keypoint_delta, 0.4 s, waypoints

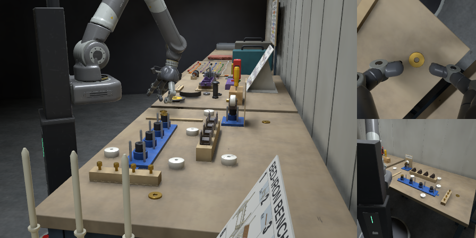R -77 391 1773, -23 97 -13, -45 1 89, 41, tips 0 -33 158, 30 125 157, 0 31 161, -30 125 157. Base. Camera 443, 0 26 97, 100 1 0

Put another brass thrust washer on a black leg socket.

R500507504501501499497500507t500501500i500499500m500499500r500500500 B500500500
